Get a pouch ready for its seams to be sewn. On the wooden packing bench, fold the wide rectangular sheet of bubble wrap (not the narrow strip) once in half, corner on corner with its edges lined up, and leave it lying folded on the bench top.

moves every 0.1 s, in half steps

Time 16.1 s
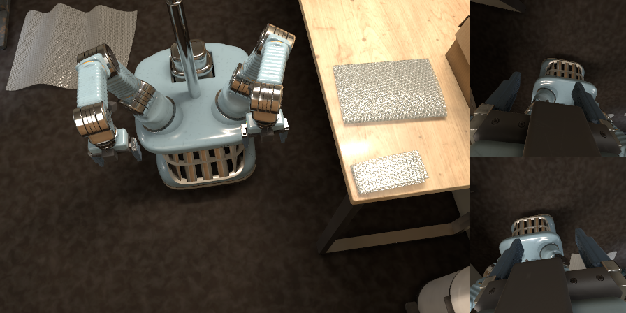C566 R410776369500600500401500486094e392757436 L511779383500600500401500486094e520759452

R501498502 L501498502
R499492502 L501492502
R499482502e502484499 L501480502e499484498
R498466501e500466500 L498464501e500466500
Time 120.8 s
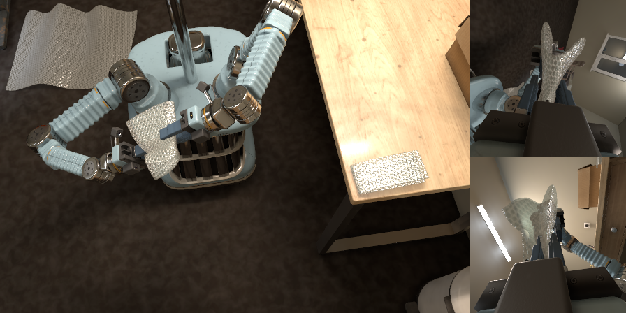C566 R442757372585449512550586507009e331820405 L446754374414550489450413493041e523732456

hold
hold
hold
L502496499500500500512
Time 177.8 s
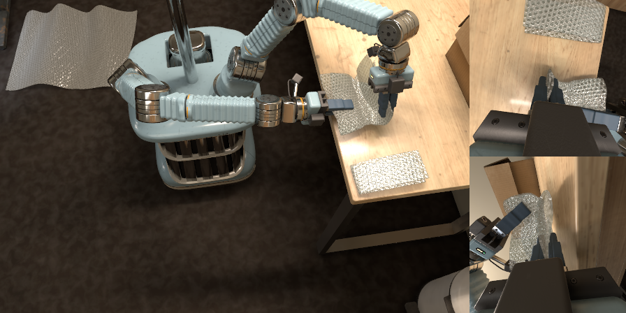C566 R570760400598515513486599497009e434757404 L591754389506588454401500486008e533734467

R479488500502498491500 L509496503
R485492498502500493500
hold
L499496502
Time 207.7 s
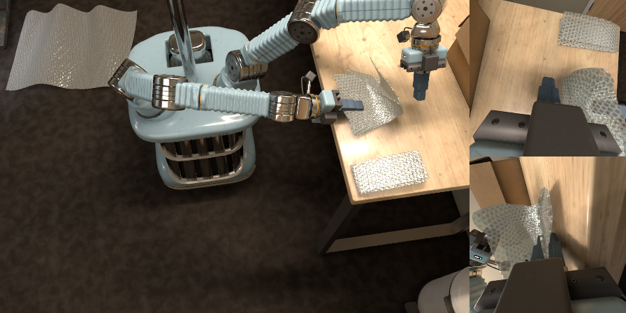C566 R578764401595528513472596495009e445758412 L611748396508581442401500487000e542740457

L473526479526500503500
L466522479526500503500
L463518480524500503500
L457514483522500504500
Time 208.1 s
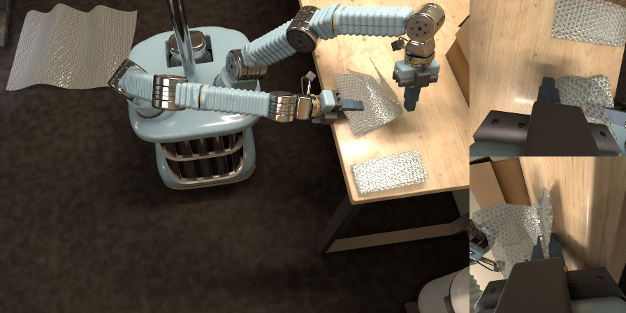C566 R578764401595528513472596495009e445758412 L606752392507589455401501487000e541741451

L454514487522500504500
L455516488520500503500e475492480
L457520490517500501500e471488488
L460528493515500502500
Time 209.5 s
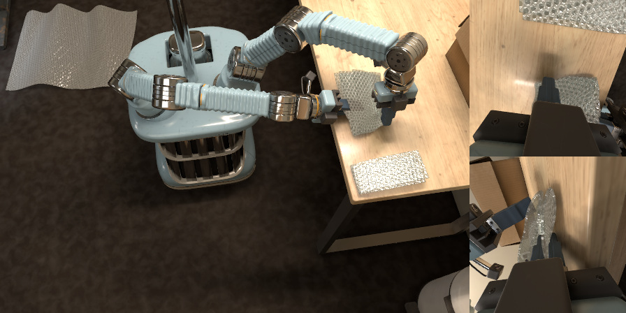C566 R578764401595528513472596495009e445758412 L593763388503597476401500487000e533738448

L497504503
L499504502
L499504502
L498506501
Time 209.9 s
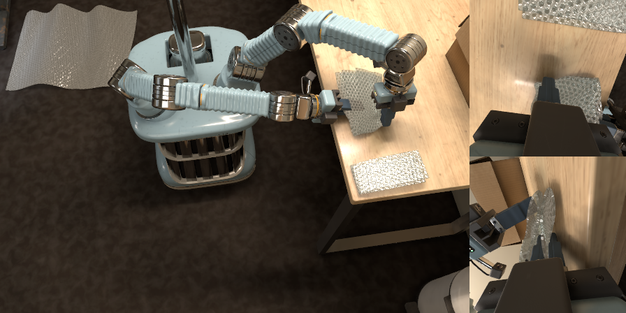C566 R578764401595528513472596495009e445758412 L593764388503597476401500487000e533737449

L496506501
L498506501
L498508501
L498496501
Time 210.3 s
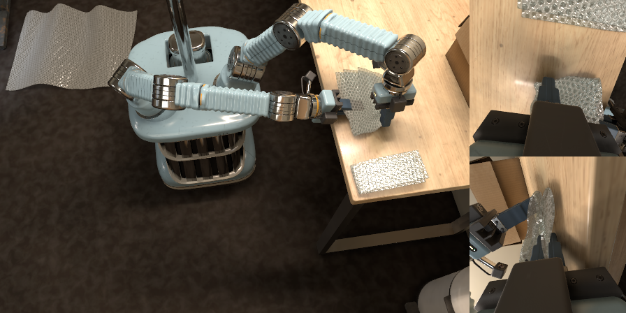C566 R578764401595528513472596495009e445758412 L593765388504597476401500487000e533737450

hold
hold
hold
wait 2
L499488502498500499500
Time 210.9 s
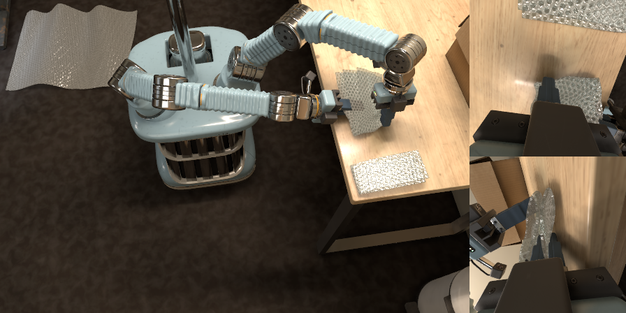C566 R578764401595528513472596495009e445758412 L593765388503597476401500487000e533737449

L504476505493500498500
L513460509487500498500
L525452513482500497500
L536454516479498498500
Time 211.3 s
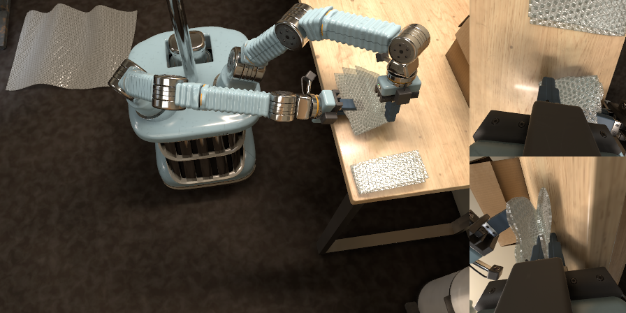C566 R578764401595528513472596495009e445758412 L595758389505595469401501487000e534738450

L543462518476500497500
L547468524474500495500
L545470526474500495500
L537476525476500497500
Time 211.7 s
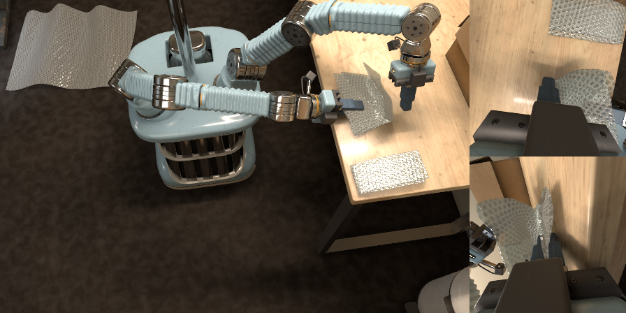C566 R578764401595528513472596495009e445758412 L604752394507588453401500486000e538739454

L526484517482500497500
L512490513
L504494505496500499500
hold
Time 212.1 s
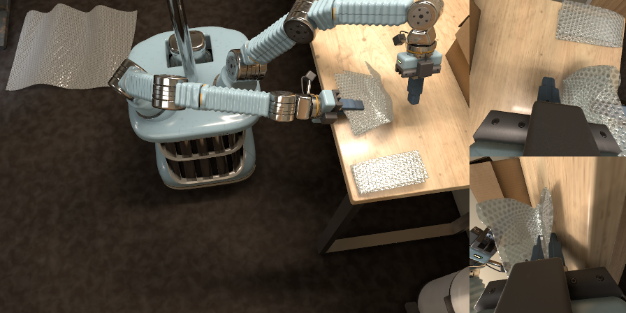C566 R578764401595528513472596495009e445758412 L608751396508584446401500486000e539739457

hold
hold
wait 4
L487496498504500501500
L475494493508500500500
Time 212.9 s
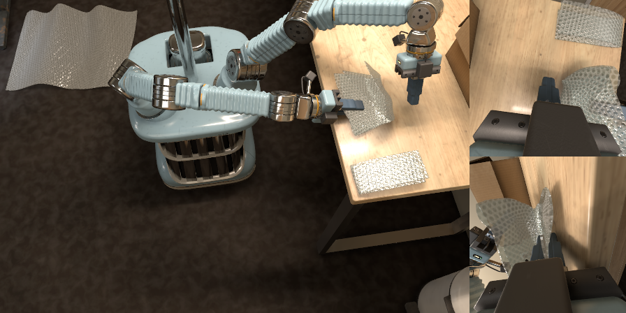C566 R578764401595528513472596495009e445758412 L607751395507585448401500487000e539739456

L461492487513500500500
L454492487513500502500
L450496486515500502500
L450502486513500502500
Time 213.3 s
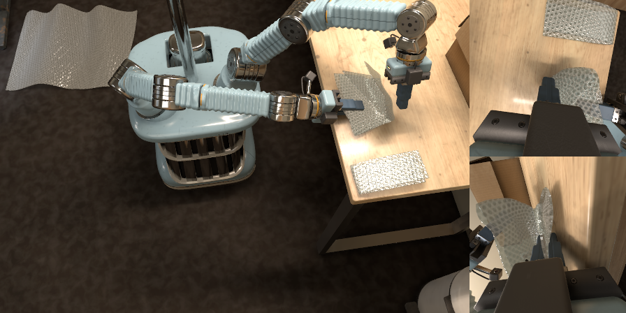C566 R578764401595528513472596495009e445758412 L599750392507589456401501486000e536737455

L448508488513500502500
L450512492511500503500
L452518493511500501500
L455524495511500501500
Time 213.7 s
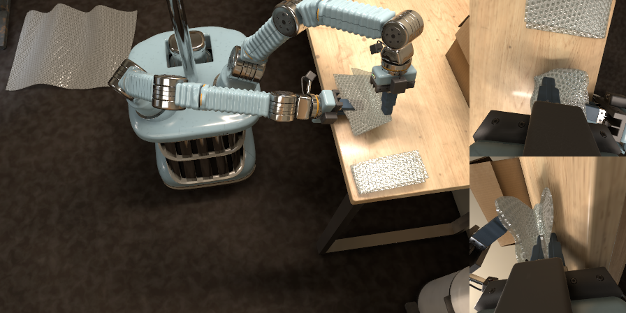C566 R578764401595528513472596495009e445758412 L590754390506593463401501486000e532735459

L463532496511500501500
L470536498511500501500
L479534498509500502500
L487522500
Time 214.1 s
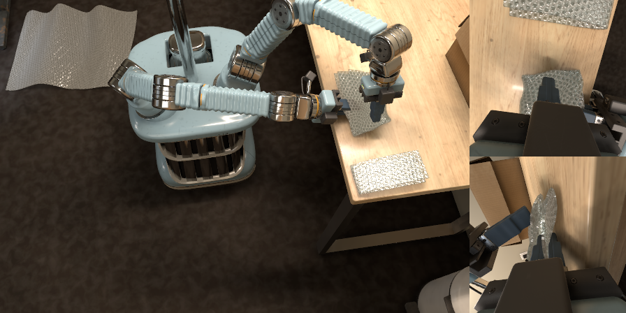C566 R578764401595528513472596495009e445758412 L585761389505595469401501486000e531734463

L496512501502500501500
L503504503
L512500505
L520498504
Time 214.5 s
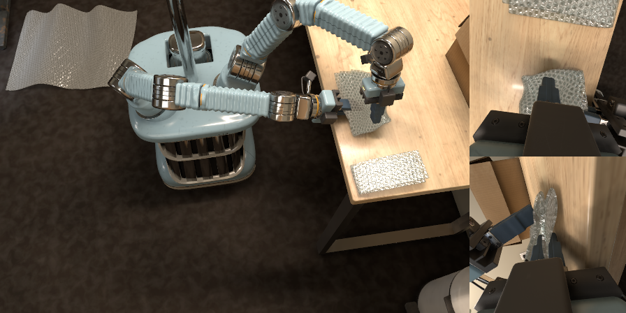C566 R578764401595528513472596495009e445758412 L586762390504595470401500486000e531734462

L525498505
L526498505
L525500505
L523498506
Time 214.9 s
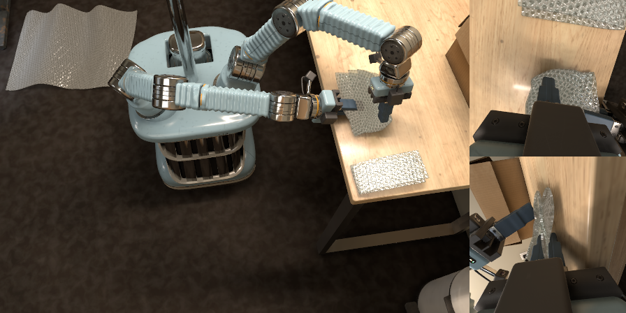C566 R578764401595528513472596495009e445758412 L592763390504595470401500486000e532735458

hold
L503496503
hold
hold
L505498503498500499500
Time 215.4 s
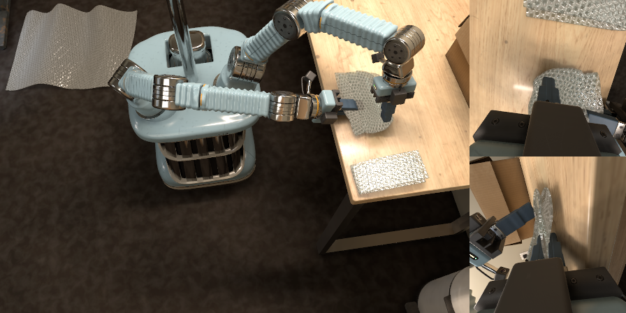C566 R578764401595528513472596495009e445758412 L593763390504595470401500486000e533735456

L511500503496500499500
L518500505
L520500504
L520500504
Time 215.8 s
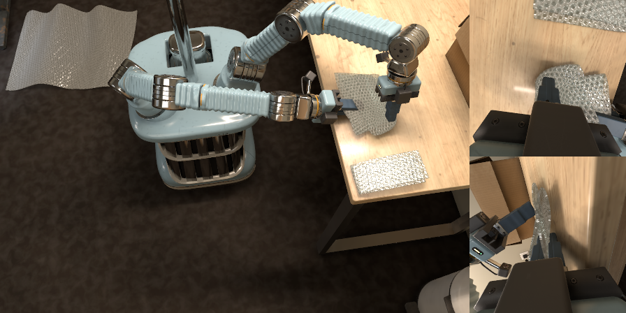C566 R578764401595528513472596495009e445758412 L597763391504595468401500486000e534736455

L520500504
L518498505
L516500504
L509498503
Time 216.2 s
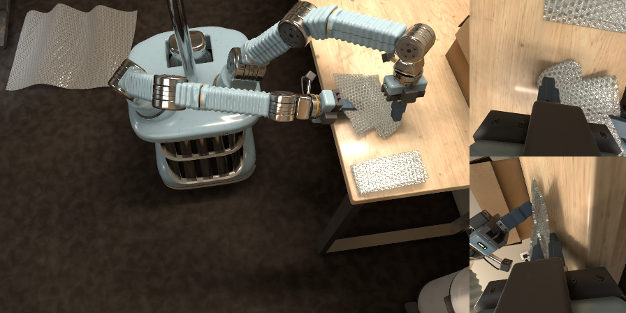C566 R578764401595528513472596495009e445758412 L600764391504595468401500486000e536738452

hold
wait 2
L498500501
L498502501
L498504501
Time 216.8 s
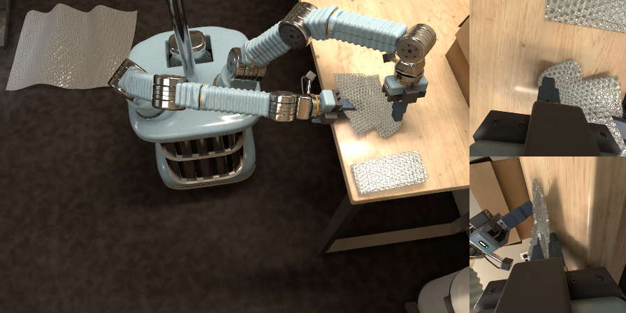C566 R578764401595528513472596495009e445758412 L601764391504595468401500486000e536738452

L499502502
L499502502
hold
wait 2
L496496501
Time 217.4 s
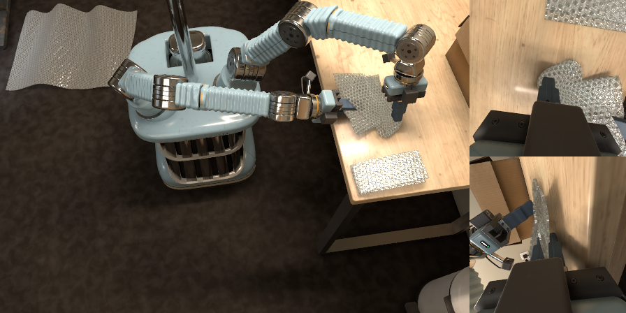C566 R578764401595528513472596495009e445758412 L601765392505595468401500486000e536738452

L494492502
L487492500
L480494497
L472494498
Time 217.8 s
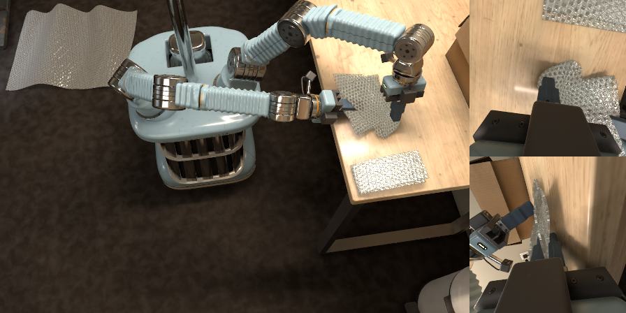C566 R578764401595528513472596495009e445758412 L599764391505595468401500486000e535737453

L468492499
L466492498
L465492496
L465494496
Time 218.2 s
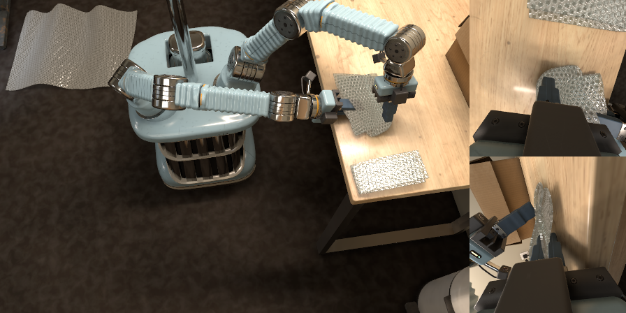C566 R578764401595528513472596495009e445758412 L593763390505595468401500486000e533735458

L464494498
L466496498
L468496497
L472496498
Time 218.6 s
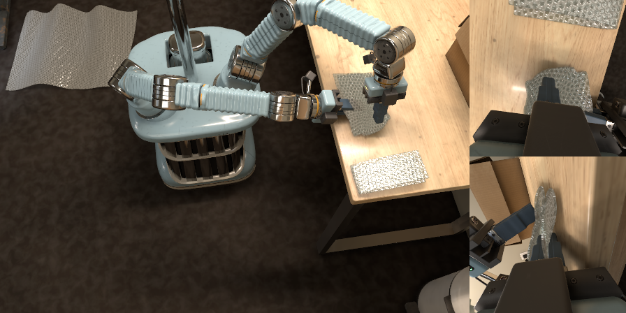C566 R578764401595528513472596495009e445758412 L588763390505595468401500486000e532734463

L479496500
hold
hold
hold
hold
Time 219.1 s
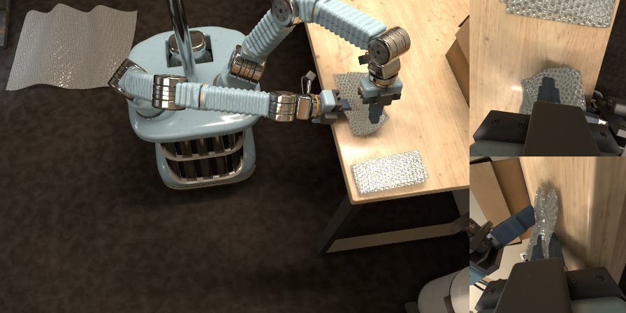C566 R578764401595528513472596495009e445758412 L585763389505595468401500486000e531733465

hold
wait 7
L499484502498500499500
L503472503496500499500
L514458504493500498500
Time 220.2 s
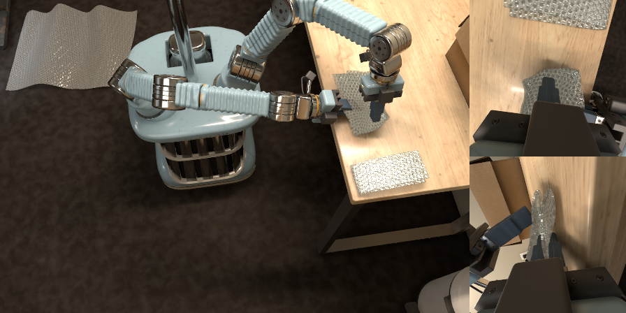C566 R578764401595528513472596495009e445758412 L585760389505594467401500486000e531733464

L527452507491500498500
L540452509487500498500
L547460511487500498500
L553470516485500498500
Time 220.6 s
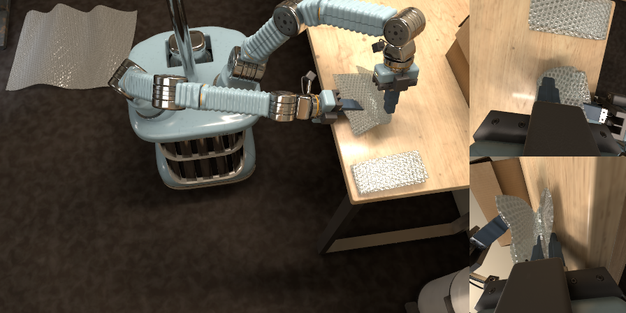C566 R578764401595528513472596495009e445758412 L594751391506591459401500486000e533735459

L555480517485500498500
L557490523482500497500
L554496521482500497500
L545498518487500498500
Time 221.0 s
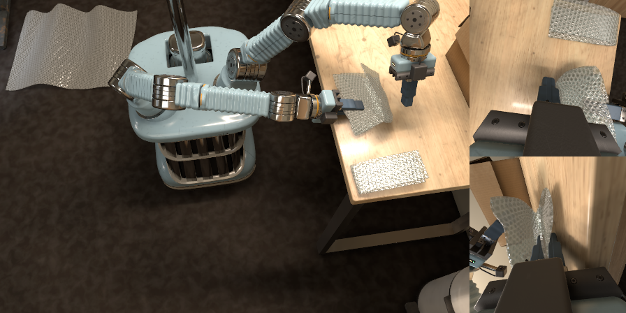C566 R578764401595528513472596495009e445758412 L604750394507586450401500486000e537737457

L533500511491500497500
L517500507
hold
L499496502
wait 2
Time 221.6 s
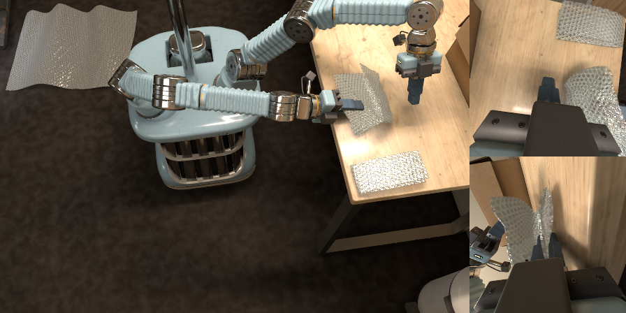C566 R578764401595528513472596495009e445758412 L608751396508584446401501486000e539738457

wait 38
L488498495501500504500
L476500490506500507500
L466502485509500510500
L459502483512500511500e497506468
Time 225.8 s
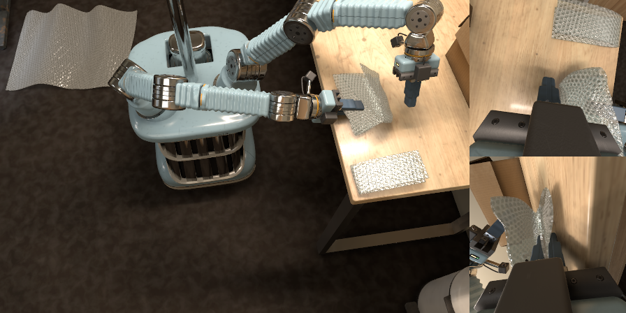C566 R578764401595528513472596495009e445758412 L605751394505586449401498486000e539739455

L457504482512500513500
L453506483512502513500
L454508487511502516500
L451510490510502518500
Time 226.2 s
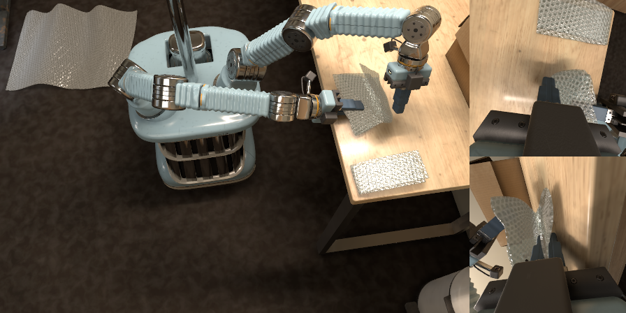C566 R578764401595528513472596495009e445758412 L597753390497590456401490486000e538740450

L453514491510502520500
L455518495510502520500
L461526495511502522500
L467530495511504522500
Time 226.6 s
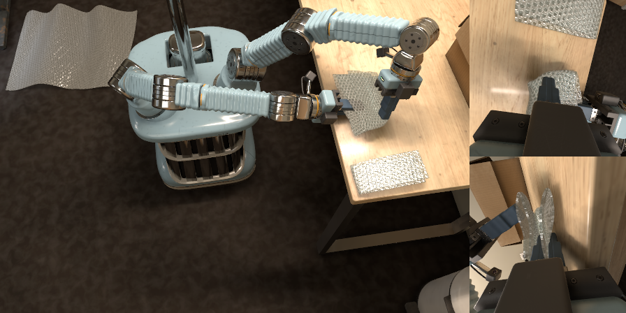C566 R578764401595528513472596495009e445758412 L588757389484591463404477486000e538740448

L479526498507502517500
L488520502505502511500
L490510503
L490506501
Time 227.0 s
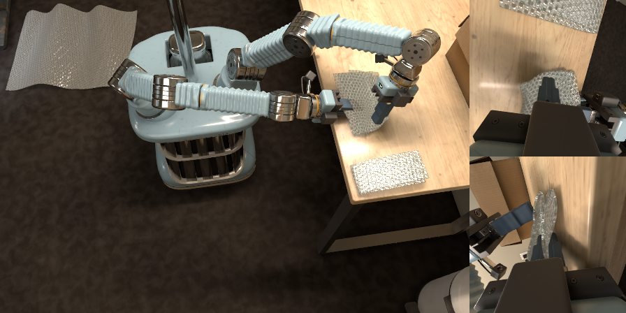C566 R578764401595528513472596495009e445757412 L586762388475591467406469487000e538741446

L485500498
L479496500
L474496497
L472496498
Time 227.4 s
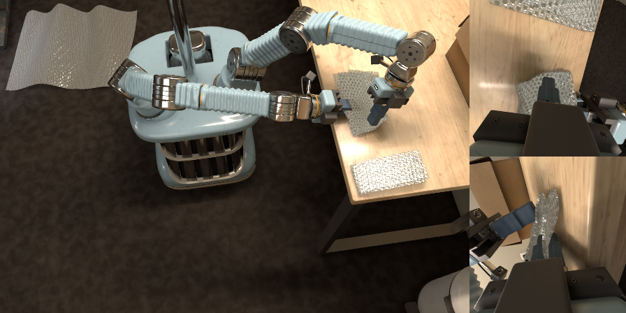C566 R578764401595528513472596495009e445758412 L583763388475591467406469487000e536739449

L472496498
L473498500
L477498499
L481498499
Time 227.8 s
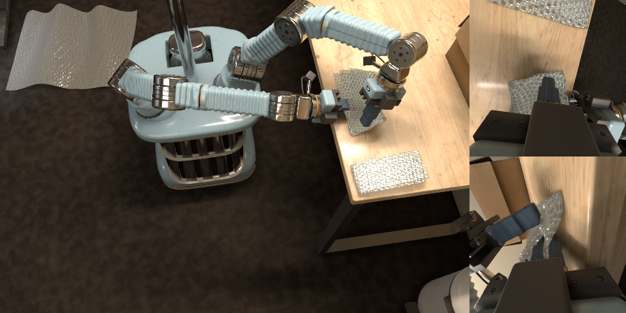C566 R578764401595528513472596495009e445758412 L578763387475591467406469487000e533736453

L487498500
hold
L496496501
hold
hold
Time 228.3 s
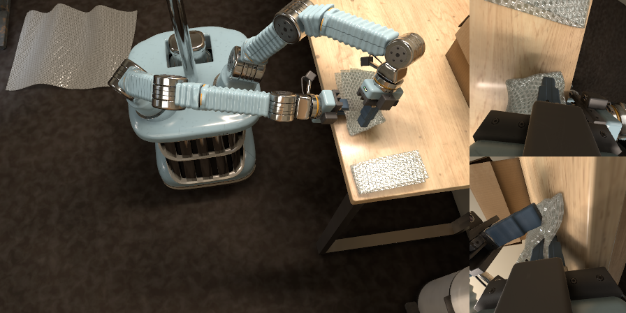C566 R578764401595529513472596495009e445757412 L577763387475591467406469487000e533736454

L499484502497500497500
L503468503496498495500
L512450507493498490500
L525442507491496484500
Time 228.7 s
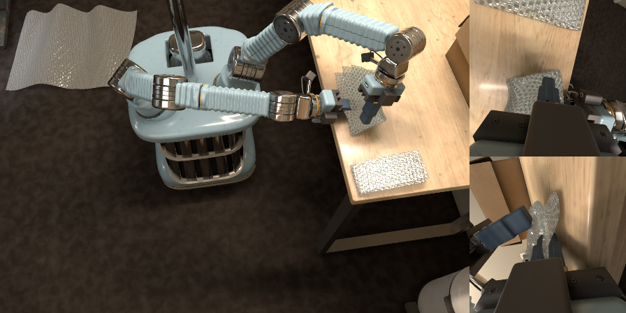C566 R578764401595528513472596495009e445758412 L578758387479591465405472487000e533736454

L537440512487496479500
L546446515485496477500
L555458517485498477500
L562470519485498477500
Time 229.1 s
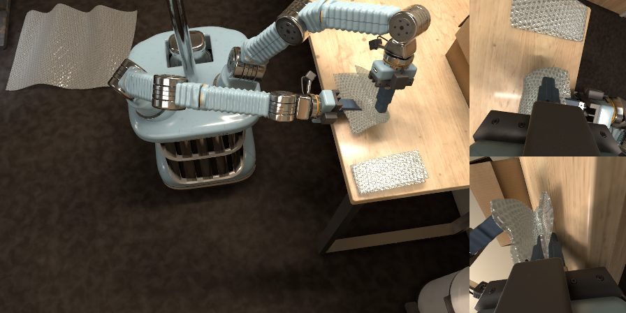C566 R578764401595528513472596495009e445758412 L587748390492590456402485486000e535737454

L566486520487498479500
L567498522488498481500
L565510520489500484500
L560516520492500488500
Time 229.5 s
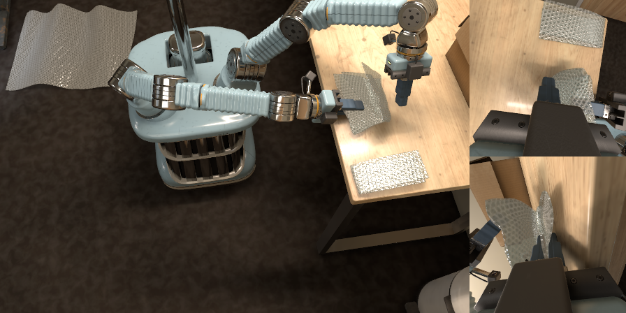C566 R578764401595528513472596495009e445758412 L600747393504586449401496487000e537737456

L549516517493498492500
L535512512496498495500
L517506509497500497500
hold
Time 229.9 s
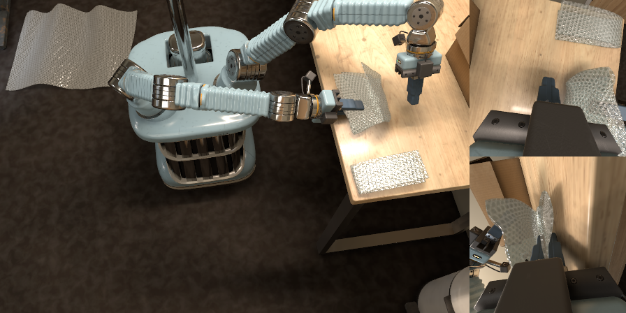C566 R578764401595528513472596495009e445758412 L608750396507584447401500486000e539739456

hold
hold
hold
L489500503509500502500
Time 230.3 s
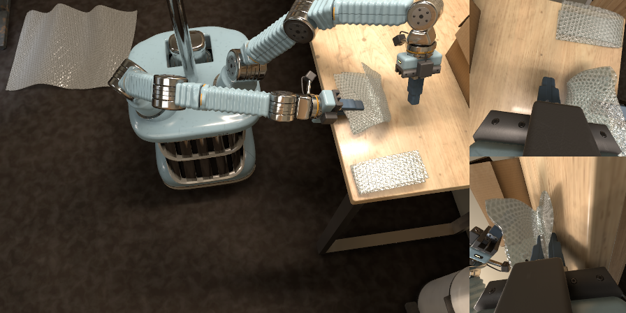C566 R578764401595528513472596495009e445758412 L608751396508584446401500486000e539738457

L479506508520500503500
L467512510530500503500
L460514512535500504500
L453514510533500505500
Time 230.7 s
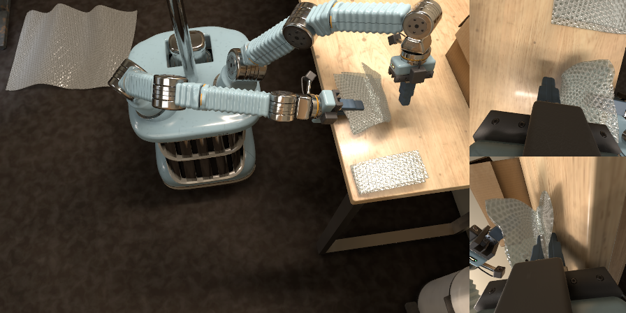C566 R578764401595528513472596495009e445758412 L602754397505593464401500486000e539739452

L452516508528500504500
L451516502521500502500
L451518498515500502500
L457524496509500502500e473482521
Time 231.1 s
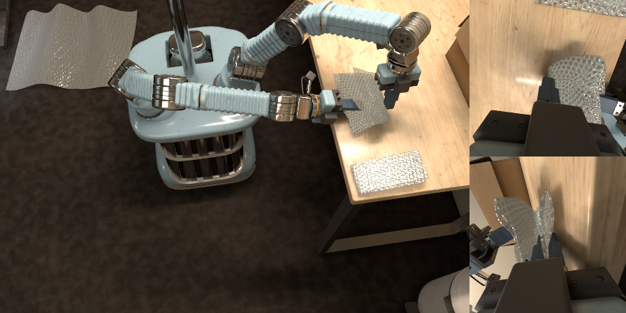C566 R578764401595528513472596495009e445758412 L593758397504597477401501486000e534737453

L466530498507500502500
L477528499504500501500
L485520500
L492510502
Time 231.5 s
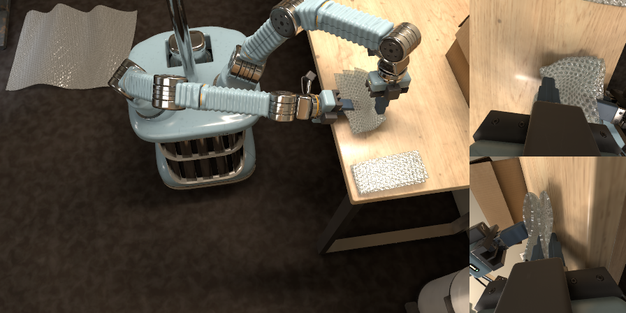C566 R578764401595529513472596495009e445758412 L589763397503598480401501486000e531734458

hold
hold
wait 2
L501486502498500499500
L505474503493500498500
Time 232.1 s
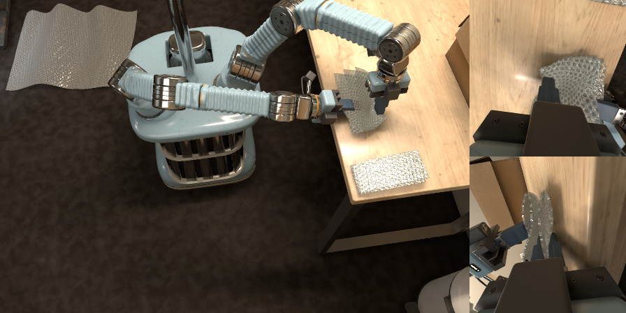C566 R578764401595529513472596495009e445758412 L590763397503598479401501486000e531734458

L515464508487500498500
L526460511480500497500
L536462516479500498500
L538466516479500498500
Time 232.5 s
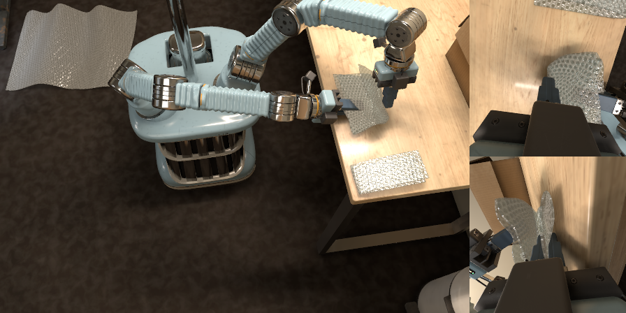C566 R578764401595528513472596495009e445758412 L595756399505595468401500486000e533735459

L533476513482500497500
L524482510488502495500
L511488509500514492500
L503494510509526489500
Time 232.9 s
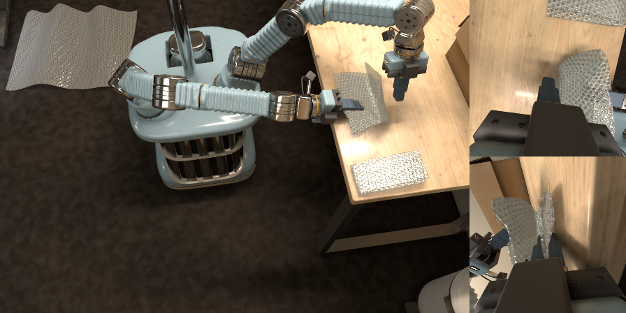C566 R578764401595528513472596495009e445758412 L600753401506592461401502489000e534736459

L498498509512532486500
L498498509514534483500
L498496509514534483500
L498496507514534483500
